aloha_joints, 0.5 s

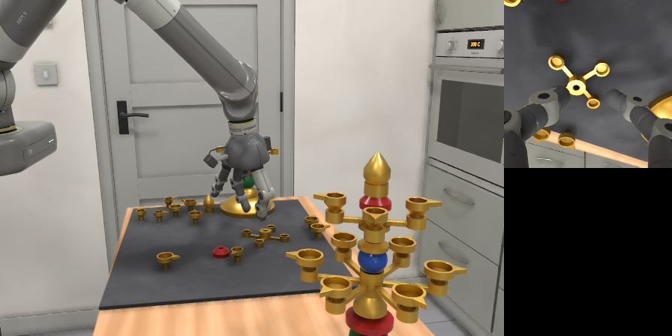R joints 29 45 27 97 -34 44 -123, 660 -62 86, 11 7 -99, -51 86 1, 39, tips 0 -32 176, 30 124 158, 0 30 178, -30 123 158. Torso joints 841. Base. Camera 616 -1077 438, 4 97 -25, 100 -5 -2
[0.500, 0.786, 0.480, 1.695, -0.599, 0.765, -2.153, 0.26, 0.000, -0.032, 0.176, 0.030, 0.124, 0.158, 0.000, 0.030, 0.178, -0.030, 0.123, 0.158, 0.841, 0.000, 0.000, 0.000]

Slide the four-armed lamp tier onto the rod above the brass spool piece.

[0.468, 0.836, 0.437, 1.662, -0.579, 0.674, -2.025, 0.25, 0.000, -0.032, 0.175, 0.030, 0.125, 0.157, 0.000, 0.030, 0.177, -0.030, 0.125, 0.156, 0.841, 0.000, 0.000, 0.000]
